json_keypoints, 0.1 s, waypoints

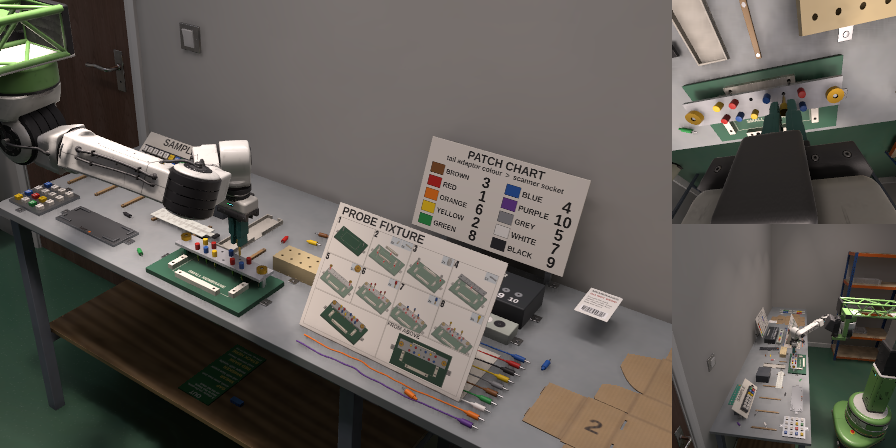R 717 -194 113, 0 0 -100, 1 -100 0, 11. Base. Camera -480 -1333 1079, 71 50 -49, 59 -81 3
{"arm": {"points": [717.0, -193.8, 232.8, 717.2, -178.1, 112.8, 717.4, -209.4, 112.8]}, "base": [0.0, 0.0, 0.000]}

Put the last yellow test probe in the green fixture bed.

{"arm": {"points": [718.1, -193.1, 203.9, 718.3, -183.5, 83.8, 718.3, -203.8, 83.9]}, "base": [0.1, -0.3, -0.001]}
